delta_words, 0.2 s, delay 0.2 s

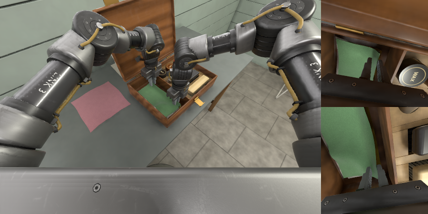R 83 534 380, 0 100 0, 72 0 69, 16. L -48 534 517, 0 100 -1, 72 1 70, 16. Base. Head 0 57. Camera 583, 0 84 54, 100 0 0

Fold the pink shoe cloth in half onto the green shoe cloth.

R right 4 up 17 away 4 tipaway 0 L right 4 up 17 away 3 tipaway 0 B500500500
